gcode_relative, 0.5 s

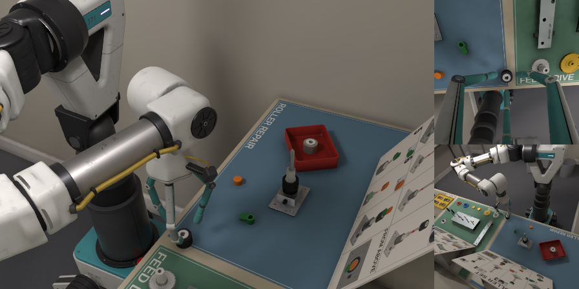R 358 -187 833, -1 0 -100, -62 -78 0, 49, tips 0 -31 199, 26 15 199, -27 16 199. Camera 705 -646 1476, -38 68 -62, 90 44 -7

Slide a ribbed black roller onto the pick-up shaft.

G91 G1 X-0.1 Y1.2 Z-28.1 A-0.1 B-0.2 C0.0 S48.7
